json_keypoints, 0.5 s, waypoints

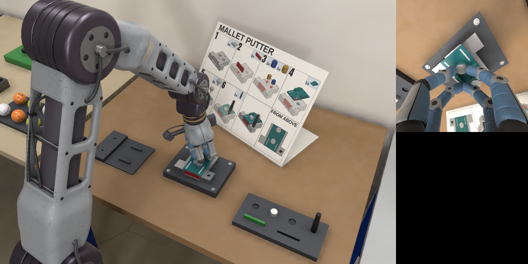R 776 -60 70, 11 -8 -99, 63 78 1, 15, tips 18 -16 146, 18 15 146, -18 7 146, -18 -5 146. Base. Camera 108 -421 842, 65 36 -67, 48 -88 -1
{"arm": {"points": [762.4, -49.6, 188.5, 765.0, -73.2, 69.7, 786.8, -46.2, 69.8], "thumb": [18.2, -16.0, 146.1], "index": [18.4, 14.7, 145.9], "middle": [-18.4, 6.5, 145.9], "ring": [-18.4, -5.5, 145.7]}, "base": [0.0, 0.0, 0.000]}

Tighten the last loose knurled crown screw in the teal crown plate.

{"arm": {"points": [762.5, -49.5, 187.6, 749.5, -63.6, 68.7, 769.1, -68.4, 68.9], "thumb": [18.1, -10.3, 144.2], "index": [18.4, 7.1, 143.6], "middle": [-18.4, 0.0, 142.9], "ring": [-18.4, 1.8, 142.4]}, "base": [0.0, -0.1, 0.000]}
